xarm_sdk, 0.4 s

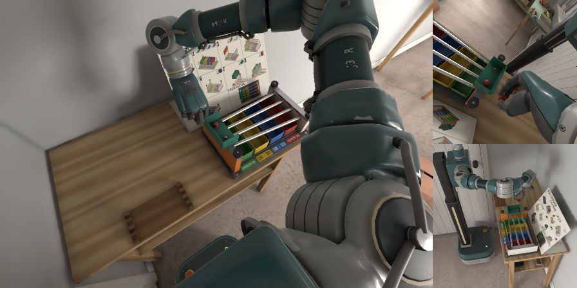R 460 -188 182, 17 0 -99, -99 1 -17, 8, tips 15 35 124, 24 57 125, 7 58 125, -10 42 56, -22 42 51. Base. Head -32 59. Camera 112 -40 629, 44 -27 -86, -53 -85 0
arm.set_servo_cartesian([460.3, -187.9, 182.4, -170.1, -0.1, -90.4])
arm.set_gripper_position(69)
arm.move_thumb(15.3, 34.6, 123.9)
arm.move_index(23.7, 57.4, 125.0)
arm.move_middle(6.7, 57.5, 125.2)
arm.move_ring(-9.8, 41.9, 56.0)
arm.move_little(-21.9, 41.7, 50.6)
base.move(0.0, 0.0, 0.0)
head.move(-32.0, 58.6)

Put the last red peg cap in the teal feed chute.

arm.set_servo_cartesian([452.9, -191.1, 186.9, -170.2, 0.1, -73.0])
arm.set_gripper_position(0)
arm.move_thumb(15.9, 44.9, 120.8)
arm.move_index(22.8, 53.2, 124.0)
arm.move_middle(6.3, 51.5, 122.3)
arm.move_ring(-9.9, 41.4, 56.6)
arm.move_little(-21.5, 41.7, 50.5)
